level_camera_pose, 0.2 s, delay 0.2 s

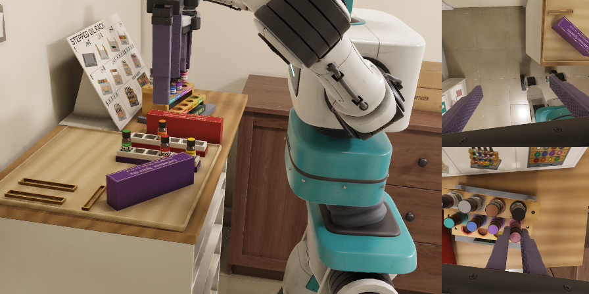R -90 482 1699, 0 100 0, 36 0 93, 20. L -70 263 830, 0 100 0, 4 0 100, 128. Base. Camera 631, 2 41 91, 100 -6 0
R477621675500600500536500593020 L483566457500600500504500600128 B500500500

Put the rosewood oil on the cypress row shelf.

R477622675500600500536500593009
